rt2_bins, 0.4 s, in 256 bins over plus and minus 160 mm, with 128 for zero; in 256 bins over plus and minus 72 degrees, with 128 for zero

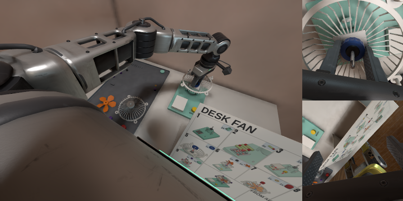R 325 -270 456, 0 0 -100, -58 -82 0, 110. L 549 29 103, 0 0 -100, -92 40 0, 38. Base. Head 32 57. Camera 99 37 511, 46 29 -84, 53 -85 0

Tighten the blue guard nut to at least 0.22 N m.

0 128 128 128 128 128 128 0 128 128 128 128 128 128 136 128 128 128 128 128
